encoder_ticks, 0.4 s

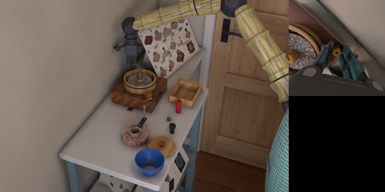R joints 139 36 9 74 -36 -67 -14, 828 -561 102, 0 0 -100, 20 -98 0, 29. Torso joints 527. Camera 505 1055 1158, 13 -79 -60, -99 -16 0
3632,2455,2150,2895,1638,1288,1894,29,527

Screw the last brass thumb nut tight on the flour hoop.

3628,2469,2172,2893,1616,1278,1779,0,527
